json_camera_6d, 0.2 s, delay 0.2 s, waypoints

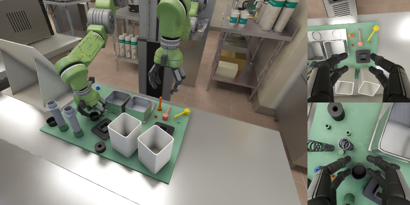R -266 40 698, -2 57 82, 100 6 -1, 36, tips 18 -26 146, 18 27 146, -18 27 147, -18 -27 147. L 45 -63 587, -4 77 64, 89 31 -32, 53, tips 18 35 147, 18 -35 146, -18 -35 146, -18 35 146. Base. Camera 1353, 4 -76 -64
{"right": {"position": [-0.266, 0.040, 0.698], "rotation": [0.052, -0.817, 0.574, 0.998, 0.057, -0.010], "gripper": 0.036, "thumb": [0.018, -0.026, 0.146], "index": [0.018, 0.027, 0.146], "middle": [-0.018, 0.027, 0.147], "ring": [-0.018, -0.027, 0.147]}, "left": {"position": [0.045, -0.063, 0.587], "rotation": [0.449, -0.559, 0.697, 0.893, 0.314, -0.324], "gripper": 0.053, "thumb": [0.018, 0.035, 0.147], "index": [0.018, -0.035, 0.146], "middle": [-0.018, -0.035, 0.146], "ring": [-0.018, 0.035, 0.146]}, "base": [0.000, 0.000, 0.000]}

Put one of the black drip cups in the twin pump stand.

{"right": {"position": [-0.265, 0.033, 0.691], "rotation": [0.054, -0.820, 0.570, 0.998, 0.061, -0.006], "gripper": 0.032, "thumb": [0.018, -0.025, 0.146], "index": [0.018, 0.025, 0.146], "middle": [-0.018, 0.025, 0.146], "ring": [-0.018, -0.025, 0.146]}, "left": {"position": [0.045, -0.063, 0.587], "rotation": [0.449, -0.559, 0.697, 0.893, 0.314, -0.324], "gripper": 0.053, "thumb": [0.018, 0.034, 0.147], "index": [0.018, -0.035, 0.147], "middle": [-0.018, -0.035, 0.147], "ring": [-0.018, 0.035, 0.147]}, "base": [0.000, 0.000, 0.000]}
